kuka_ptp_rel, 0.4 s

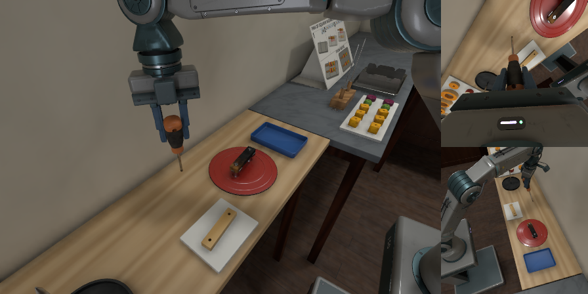R joints 5 36 31 63 -12 88 -113, 623 138 245, -8 7 -99, -71 -70 1, 32. Torso joints 482. Base. Camera 340 392 507, 44 -64 -63, -83 -55 -2

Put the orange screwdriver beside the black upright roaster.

PTP_REL {A1 -4.73, A2 -6.99, A3 5.27, A4 18.40, A5 -15.40, A6 -22.50, A7 -17.18}
GRIP(0.2)
SET_base({forward 0.0, left 0.0, turn_left 0.04})
